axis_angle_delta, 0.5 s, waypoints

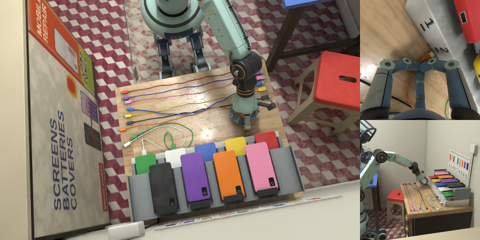R 621 165 14, 51 -1 -86, 34 -91 22, 1, tips 0 -9 132, 6 3 130, -7 5 132. Base. Camera 867 -41 1054, -28 -2 -96, 17 98 -7

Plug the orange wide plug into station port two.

position: 1.3 -0.1 0.2; rotation: -0.76 0.61 -0.22 1.6; gripper: 0.0; thumb: 0.0 0.4 -0.2; index: -0.3 -0.1 -0.2; middle: 0.5 -0.4 -0.5
base: 0.0 0.0 0.0
